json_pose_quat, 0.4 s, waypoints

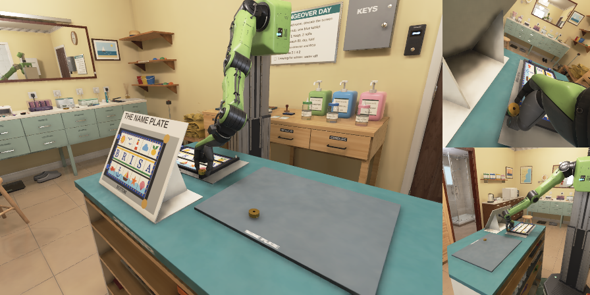R 335 -586 37, 4 -19 -98, -98 -18 -1, 22, tips 15 21 125, 15 72 126, 6 43 73, -10 41 65. Base. Camera 1005 -930 367, -80 51 -32, 54 84 -3
{"arm": {"position": [0.335, -0.586, 0.037], "rotation": [0.058, 0.763, -0.639, 0.077], "gripper": 0.022, "thumb": [0.015, 0.021, 0.125], "index": [0.015, 0.072, 0.126], "middle": [0.006, 0.043, 0.073], "ring": [-0.010, 0.041, 0.065]}, "base": [0.000, 0.000, 0.000]}

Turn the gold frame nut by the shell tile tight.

{"arm": {"position": [0.335, -0.589, 0.036], "rotation": [-0.020, 0.927, -0.371, -0.058], "thumb": [0.016, 0.021, 0.125], "index": [0.015, 0.073, 0.126]}}
